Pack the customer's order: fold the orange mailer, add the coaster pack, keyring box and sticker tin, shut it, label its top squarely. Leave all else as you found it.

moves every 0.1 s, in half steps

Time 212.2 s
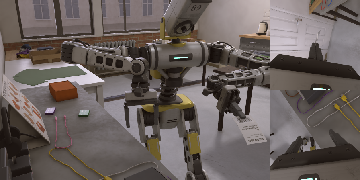C518 R504598448503599487401501484095e435534484 L595591445523534409492594533000e653562500

B476499566
L502500501 B476498568
B477498565
R500500500 B480499556
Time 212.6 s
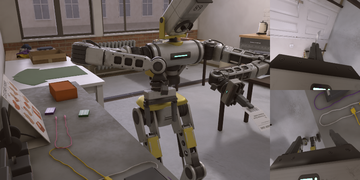C518 R523599452506599487406501465095e448534473 L612591467541534415485594530000e658562532

R500500500 B485500544
B491500528
R498500499 L499500497 B496500512
R497500498 L498500496 B495500501
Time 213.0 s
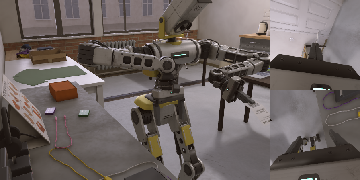C518 R529598454507599488409501458095e454534469 L618591476547534418483594529000e658562548

B489500499
B481500500
L498498503 B473500500
B465500500
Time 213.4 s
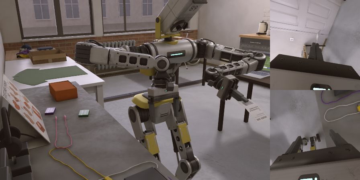C518 R524598462507599488409501458095e450534476 L613591483547534418483594529000e654562554

R499500502 B458500501
B452500501
B447500501
B442500501
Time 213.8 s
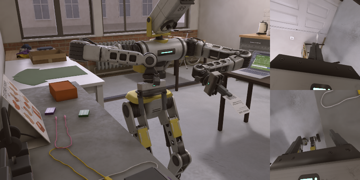C518 R514599481507599488409501458095e440534493 L602591502547534418483594529000e644563571

B437500501
B434500500
B431500500
B430500501
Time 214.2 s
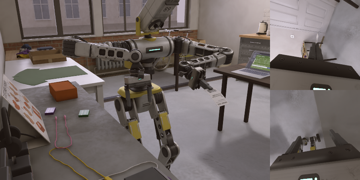C518 R499599506507599488409501458095e426534518 L587591528547534418483594529000e630563596

B429499501
B430500501
B431500501
B433500501
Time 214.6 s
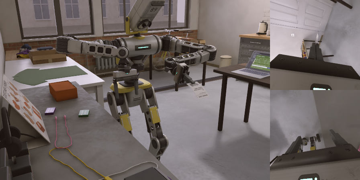C518 R484598533507599488410501457095e411534544 L572591555547534419483594529000e614563623

B435500501
B439500501
B444500500
B449500500
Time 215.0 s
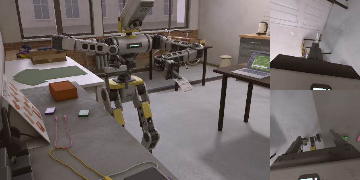C518 R471598555507599488410501457095e398534567 L559591577547534419483594529000e601563647

B455500500
B462500501
B469500501
B476500500
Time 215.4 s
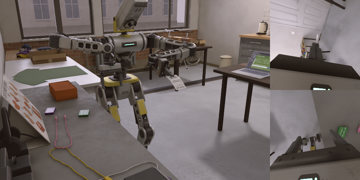C518 R463598569507599488410501457095e389534582 L552591591548534419483594529000e592563662

B484500500
B492500500
B498500498
B499500492
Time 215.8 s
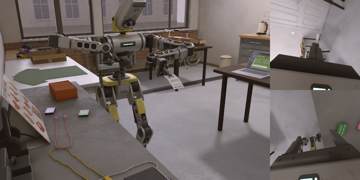C518 R461598572507599488409501458095e387534586 L550591593547534419483594529000e590563666

B498500485
B496500477
B494500469
R497500501 L498500499 B493500462
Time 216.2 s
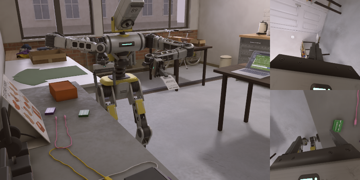C518 R452598574506599487406501465095e380534593 L542591589541534415485594531000e588563659

B492500455
B491500449
B489501443
B488501437
